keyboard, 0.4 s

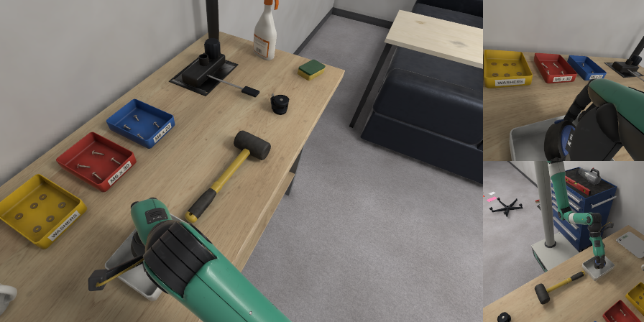R -186 571 231, -25 97 -3, -31 -5 95, 39, tips 22 17 153, 22 97 155, 9 56 78. Camera 1546, 2 78 63, 100 -3 0

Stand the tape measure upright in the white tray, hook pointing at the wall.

> f1 s3 k4 q13 j10 x15
